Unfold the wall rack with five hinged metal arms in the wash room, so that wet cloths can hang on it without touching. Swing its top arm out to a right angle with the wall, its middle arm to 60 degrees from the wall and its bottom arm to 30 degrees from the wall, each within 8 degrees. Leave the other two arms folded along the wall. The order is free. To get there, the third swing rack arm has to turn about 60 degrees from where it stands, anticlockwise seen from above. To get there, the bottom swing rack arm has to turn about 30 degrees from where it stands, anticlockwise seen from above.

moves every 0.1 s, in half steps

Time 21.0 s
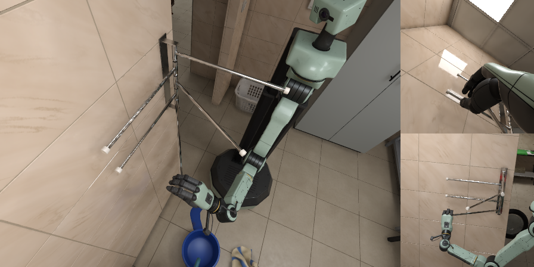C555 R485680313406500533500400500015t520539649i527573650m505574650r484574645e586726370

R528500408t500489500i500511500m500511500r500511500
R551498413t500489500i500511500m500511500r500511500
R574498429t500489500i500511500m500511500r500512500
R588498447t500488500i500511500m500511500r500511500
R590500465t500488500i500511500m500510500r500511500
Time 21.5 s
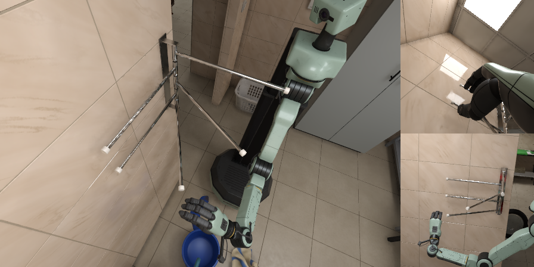C555 R501680292406500533500400500050t519522649i528591650m505591650r484591645e591717356

R587500477t500488500i500511500m500510500r500511500
R574500488t500489500i500511500m500511500r500511500
R563500493t500489500i500511500m500511500r500511500
R549500497t500489500i500511500m500511500r500511500
R534500500t500489500i500511500m500511500r500511500
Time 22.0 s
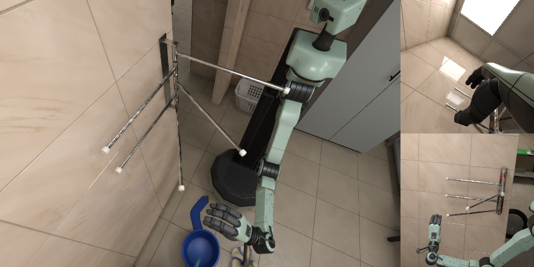C555 R520680288405500532500400500085t519504649i528608650m505608650r484609645e600720356

R516500500t500489500i500511500m500511500r500511500
R504500500t500489499i499506500m500511500r500510500
Rt500490499i499506500m500510500r500510500
Ri500506499
Ri500506499
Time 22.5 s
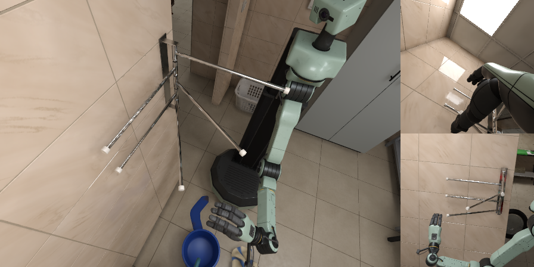C555 R522680288405500533500400500115t519488647i527623650m505625650r483626646e601720356

hold
hold
hold
hold
hold
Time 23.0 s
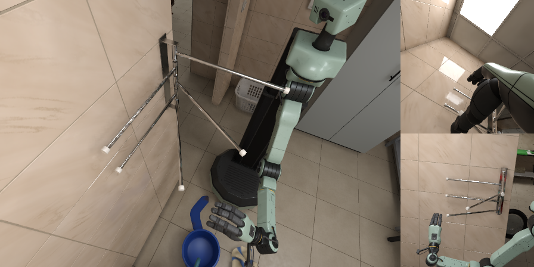C555 R522680288405500533500400500115t519487647i527623650m505625650r483626646e601720356

hold
hold
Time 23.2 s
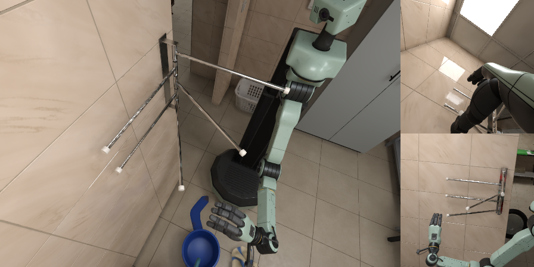C555 R523680288405500533500400500115t519487647i527623650m505625650r483626646e601720356

hold
hold
hold
hold
hold
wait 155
done
